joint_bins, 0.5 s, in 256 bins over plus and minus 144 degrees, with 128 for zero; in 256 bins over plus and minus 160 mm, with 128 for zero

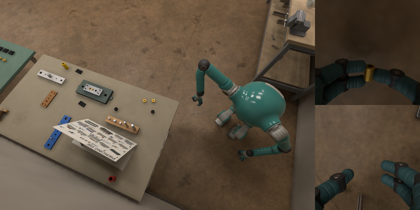R joints 29 134 -44 144 59 -24 -30, 290 -397 398, -5 0 -100, -19 98 1, 40, tips 0 -29 145, 12 28 146, -12 28 146. L joints 15 37 -25 90 -163 47 84, 194 316 39, 0 -1 -100, 64 77 -1, 8, tips 0 15 130, 12 -10 131, -12 -10 131. Torso joints 70. Base. Camera 1026 -54 1983, -23 -33 -92, -79 61 -2

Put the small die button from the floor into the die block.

128 128 128 128 128 128 128 81 128 128 128 128 128 128 128 128 128 127 139 125 140 131 132 121 0 128 129 128 128 128 128 128 128 128 128 128 128 128
